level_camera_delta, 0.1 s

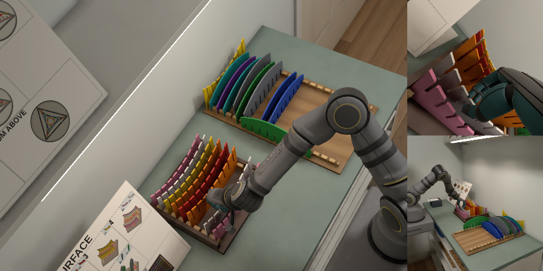R -142 1376 673, 5 100 8, -81 -1 59, 13, tips 13 27 104, 17 52 106, 4 52 105. Base. Camera 1453, -11 83 55, 99 14 0

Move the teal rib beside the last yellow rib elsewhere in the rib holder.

R500463501500500500501t500499500i500500500m500500500 B500500500
